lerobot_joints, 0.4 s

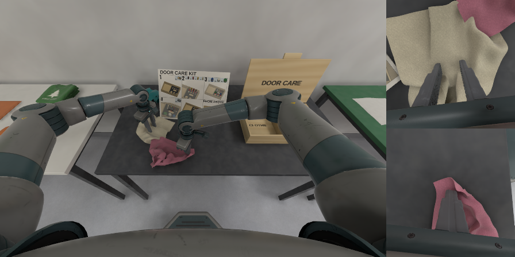R joints 75 12 -104 103 -110 76 -151, 489 29 13, 2 1 -100, -91 42 -1, 0. L joints 70 37 -89 83 -105 77 -68, 656 256 14, 0 0 -100, -91 42 0, 36. Torso joints 764. Base. Head 0 52. Camera 125 1 683, 62 0 -79, 0 -100 0
{"right_j1.pos": 74.8, "right_j2.pos": 12.5, "right_j3.pos": -104.4, "right_j4.pos": 102.7, "right_j5.pos": -110.0, "right_j6.pos": 76.0, "right_j7.pos": -150.5, "right_grip.pos": 0, "left_j1.pos": 70.0, "left_j2.pos": 37.2, "left_j3.pos": -89.1, "left_j4.pos": 82.7, "left_j5.pos": -104.8, "left_j6.pos": 76.9, "left_j7.pos": -67.8, "left_grip.pos": 28, "t1.pos": 764.0, "forward.pos": 0.0, "left.pos": 0.0, "turn_left.pos": 0.0, "pan.pos": 0.0, "tilt.pos": 51.9}

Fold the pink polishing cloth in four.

{"right_j1.pos": 73.3, "right_j2.pos": 12.6, "right_j3.pos": -105.6, "right_j4.pos": 101.2, "right_j5.pos": -110.5, "right_j6.pos": 75.3, "right_j7.pos": -151.4, "right_grip.pos": 0, "left_j1.pos": 69.0, "left_j2.pos": 36.8, "left_j3.pos": -89.5, "left_j4.pos": 81.2, "left_j5.pos": -105.1, "left_j6.pos": 75.8, "left_j7.pos": -68.9, "left_grip.pos": 28, "t1.pos": 761.6, "forward.pos": 0.0, "left.pos": 0.0, "turn_left.pos": 0.0, "pan.pos": 0.0, "tilt.pos": 51.9}
